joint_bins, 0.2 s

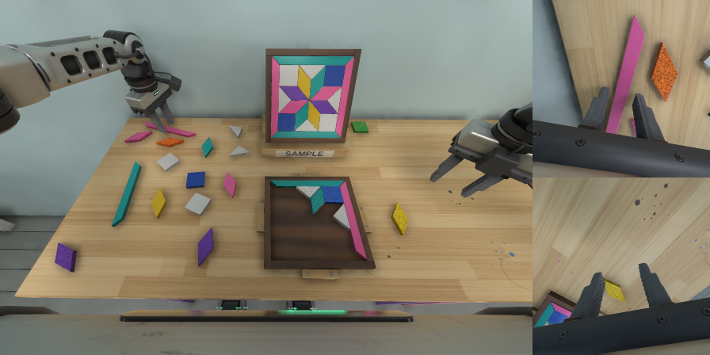R joints 56 88 -57 121 -92 89 -109, 330 -380 952, 0 0 -100, -63 -78 0, 47. L joints 87 32 -103 47 -82 78 -93, 589 312 887, 0 0 -100, -95 30 0, 33. Torso joints 419. Base. Head 0 55. Camera 112 0 1281, 57 0 -82, 0 -100 0

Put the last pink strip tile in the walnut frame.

128 128 128 128 128 128 128 110 126 127 128 126 128 126 127 76 128 128 128 128 128 128
